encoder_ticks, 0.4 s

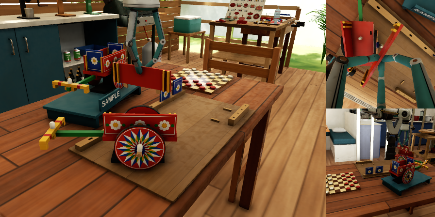R joints 107 39 -105 94 -79 84 -48, 531 -117 224, -1 1 -100, 20 -98 -1, 2, tips 0 -9 199, 4 5 197, -4 5 198. Torso joints 338. Base. Camera 75 372 410, 56 -72 -41, -78 -62 2
3269,2492,856,3121,1153,2998,1498,2,0,-9,199,4,5,197,-4,5,198,338,0,0,2048

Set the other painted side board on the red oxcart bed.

3209,2473,860,3163,1107,2957,1258,8,0,7,193,-10,-6,190,11,-7,190,337,0,0,2048
